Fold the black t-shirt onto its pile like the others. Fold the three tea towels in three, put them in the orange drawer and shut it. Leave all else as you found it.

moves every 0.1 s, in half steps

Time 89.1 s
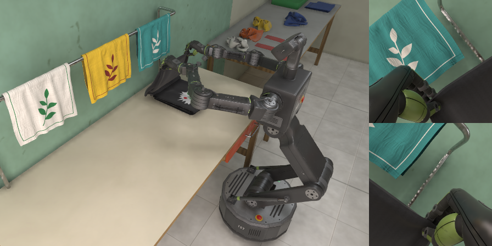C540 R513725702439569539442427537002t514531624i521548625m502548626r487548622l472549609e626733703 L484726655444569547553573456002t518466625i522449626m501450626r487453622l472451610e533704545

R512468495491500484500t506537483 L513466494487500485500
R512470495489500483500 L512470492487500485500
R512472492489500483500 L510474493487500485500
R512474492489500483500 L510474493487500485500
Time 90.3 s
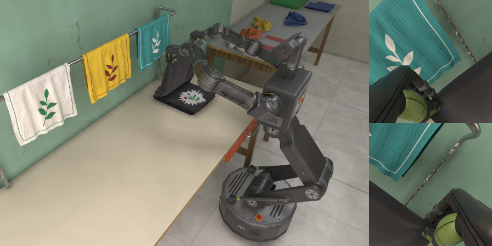C540 R521712698469593520421463549002t514531624i521548625m502548626r487548622l472549609e619713699 L491713650472593523571537440002t518466625i522449626m502451626r487453622l472451610e541683549

R506494497496500496500 L507494496496500496500
hold
hold
hold
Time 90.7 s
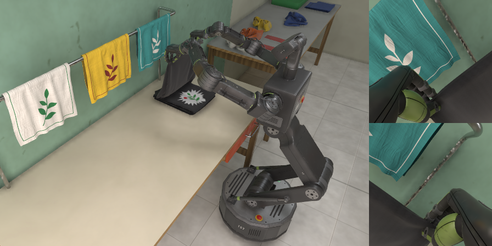C540 R522712697471594518420466550002t514531624i521548625m502548626r487548622l472549609e619712699 L492713650474594522572534440002t518466625i522449626m502451626r487453622l472451610e541682549

hold
hold
hold
hold
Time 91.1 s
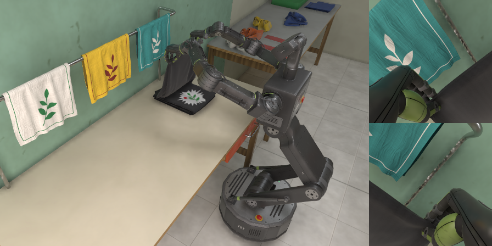C540 R522712697471594518421466550002t514531624i521548625m502548626r487548622l472549609e619712699 L492713650474594522572534440002t518466625i522449626m502451626r487453622l472451610e541682549

hold
hold
R501504499499500496500 L501502499499500499500
R500510500497500494500 L499510499497500494500
R499518501496500493500 L497518500495500491500
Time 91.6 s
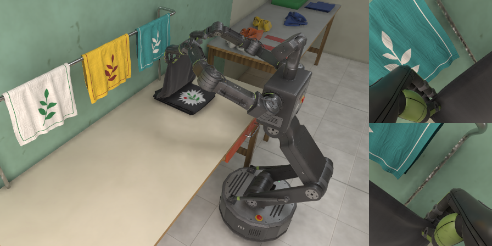C540 R521714698474595517420469551002t514531624i521548625m502548626r487548622l472549609e619712698 L491715650476595520573531439002t518466625i522449626m502451626r487453622l472451610e541683550

R497524500495500491500 L497524500493500493500
R497526500495500494500 L497526500495500494500
R497524500497500497500 L497526500
R499524501 L497524500499500499500
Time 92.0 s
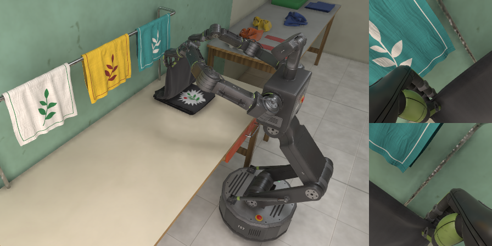C540 R520720698478596514418473551002t514531624i521548625m502548626r487548622l472549609e617714698 L490721650480596517574526438002t519467625i522449626m502451626r487453622l472451610e540686552

R499526501499500499500 L496526501
R497526503 L494526503
R494526503 L494524503e498508507
R494526503 L496524501
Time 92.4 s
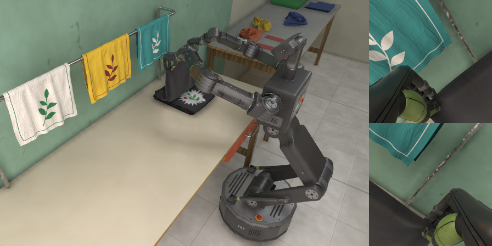C540 R519726698478597513418474552002t514531624i521548625m502548626r487548622l472549609e617718698 L489727651480597517574526438002t519467625i522449626m502451626r487453622l472451610e539688553

R494524503 L496522501
R497518503 L496520501
R499514501 L496512501
L500506500
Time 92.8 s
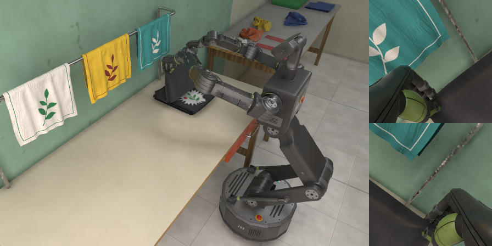C540 R517730699478597514418474552002t514531624i521548625m502548626r487548622l472549609e617720698 L487731651480597517574526438002t519467625i522449626m502451626r487453622l472451610e538690553

hold
R503496500
hold
L501496499
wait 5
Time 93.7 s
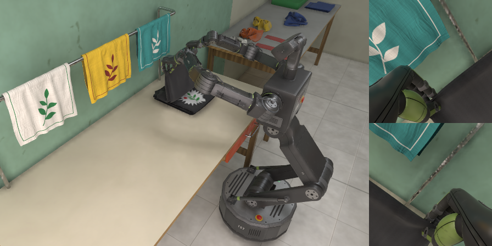C540 R517730699478597514418474552002t514531624i521548625m502548626r487548622l472549609e617720698 L487732651480597517574526438002t519467625i522449626m502451626r487453622l472451610e538690553

R503486500 L503484500
R503470500 L504470499
R504454499 L504454496
R506444497e493460493 L504444496
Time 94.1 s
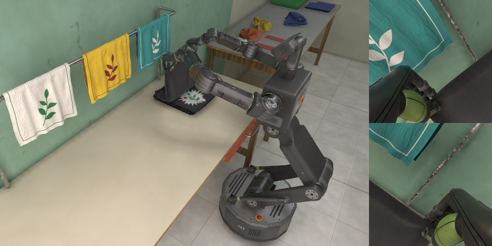C540 R517725699478597513418474552002t514531624i521548625m502548626r487548622l472549609e616717697 L488726651480597517574526438002t519467625i522449626m502451626r487453622l472451610e539688554

R507438496e495460491 L506438497
R507438496 L509438498
R509440498 L510438496
R512438495 L513438494e513476505
